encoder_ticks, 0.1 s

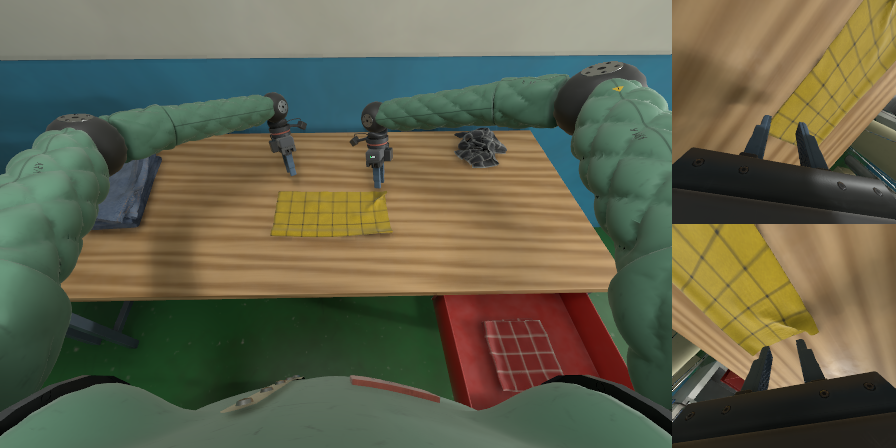R joints 84 25 -115 76 104 -83 -22, 804 -146 883, -40 -13 -91, 87 -38 -33, 35. L joints 73 27 -96 64 105 -84 -30, 864 157 877, -41 -18 -90, -80 -41 44, 35. Torso joints 836. Base. Head 0 54. Camera 142 1 1583, 57 0 -82, 0 -100 0
3002,2334,741,2908,3235,1106,1803,35,2884,2361,955,2778,3244,1088,1710,35,836,0,0,2048,2047,2667

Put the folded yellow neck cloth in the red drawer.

3018,2353,732,2972,3205,1155,1939,38,2898,2360,940,2805,3217,1111,1813,38,837,0,0,2048,2047,2666
